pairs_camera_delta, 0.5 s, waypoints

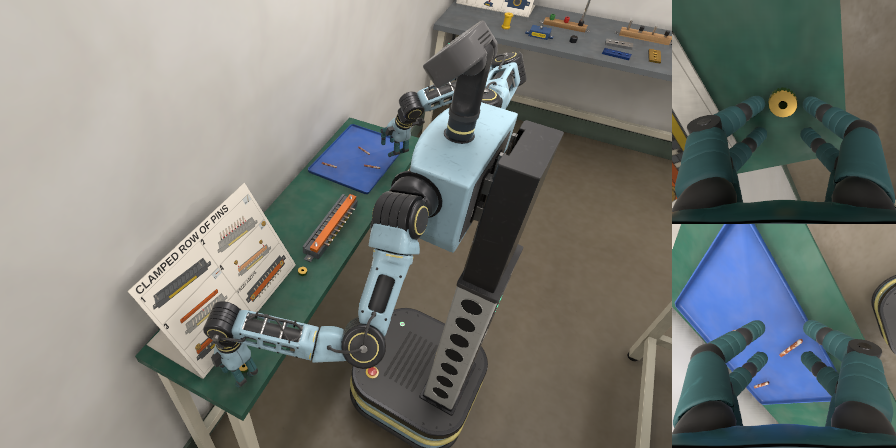R 198 -276 1724, -19 44 88, 42 84 -34, 36, tips 19 -26 131, 19 26 131, -19 26 131, -19 -26 131. L -244 364 1198, 0 69 72, 72 50 -48, 36, tips 19 26 131, 19 -26 131, -19 -26 131, -19 26 131. Base. Camera 1134, 1 -70 -72

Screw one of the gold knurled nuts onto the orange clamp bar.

R: position x=+1 y=+0 z=-1 rotation rx=-0.1 ry=+0.2 rz=+0.3 grip=+1 index index_x=+0 index_y=+0 index_z=+0 middle middle_x=+0 middle_y=+0 middle_z=+0 ring ring_x=+0 ring_y=+0 ring_z=+0 | L: position x=+0 y=+1 z=+2 rotation rx=+0.0 ry=-0.1 rz=+0.1 grip=-6 thumb thumb_x=+0 thumb_y=+0 thumb_z=+0 index index_x=+0 index_y=+3 index_z=-1 middle middle_x=+0 middle_y=+3 middle_z=-1 ring ring_x=+0 ring_y=-3 ring_z=-1 | base forward=+0 left=+0 turn_left=+0.0
